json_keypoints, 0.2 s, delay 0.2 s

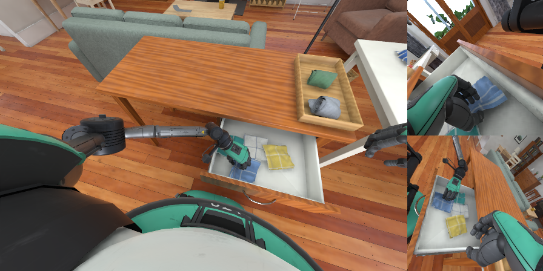R 351 -377 934, -1 -2 -100, 48 87 -2, 24, tips 15 27 124, 21 66 125, 4 66 125, -13 67 122, -28 68 109. L 331 -61 675, -4 -14 -99, 21 97 -15, 23, tips 15 -28 124, 21 -66 125, 4 -66 125, -12 -66 122, -28 -68 109. Base. Head 15 54. Camera 122 19 1277, 46 15 -87, 26 -97 -3
{"right": {"points": [352.1, -374.0, 1053.6, 340.3, -395.9, 934.2, 361.5, -357.5, 933.1], "thumb": [15.1, 27.5, 124.3], "index": [20.9, 66.2, 125.2], "middle": [4.1, 66.3, 125.4], "ring": [-12.5, 66.6, 121.7], "little": [-27.5, 68.3, 109.0]}, "left": {"points": [335.5, -44.1, 794.0, 335.4, -40.7, 672.2, 326.4, -82.0, 678.6], "thumb": [15.1, -27.9, 124.2], "index": [20.8, -65.9, 125.3], "middle": [3.9, -65.5, 125.2], "ring": [-12.4, -65.8, 121.6], "little": [-27.5, -67.7, 109.2]}, "base": [0.0, 0.0, 0.000], "head": [0.263, 0.942]}

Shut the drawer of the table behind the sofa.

{"right": {"middle": [4.1, 67.0, 126.1], "ring": [-12.6, 66.7, 121.8], "little": [-27.5, 68.3, 108.9]}, "left": {"points": [334.5, -43.2, 793.6, 334.6, -38.6, 671.8, 325.8, -80.1, 677.7], "thumb": [15.1, -26.7, 124.2], "index": [20.8, -66.0, 125.2], "middle": [3.7, -66.7, 125.4], "ring": [-12.3, -67.4, 121.6], "little": [-27.5, -69.3, 109.1]}, "base": [0.0, -0.1, 0.000]}
